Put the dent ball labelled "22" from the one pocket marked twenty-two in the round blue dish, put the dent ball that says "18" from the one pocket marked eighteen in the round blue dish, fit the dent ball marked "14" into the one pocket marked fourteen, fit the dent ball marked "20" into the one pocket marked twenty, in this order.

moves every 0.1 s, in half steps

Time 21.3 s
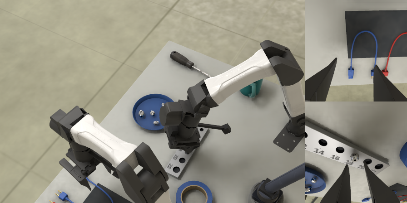C553 R511809433465593490525499403031 L445794401500600501435500424075

R497526503
R499524501
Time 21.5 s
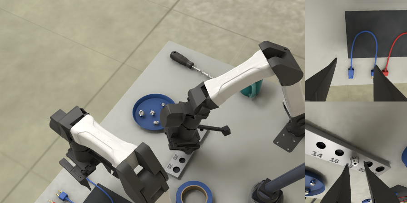C553 R511812433464593490525499403031 L445794401500600501435500424075

R499518501
R497512500
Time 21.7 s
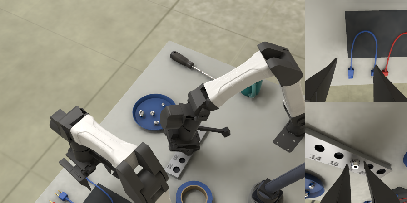C553 R511813433464593490525499403031 L445794401500600501435500424075

R499508501
R500506503500500500483
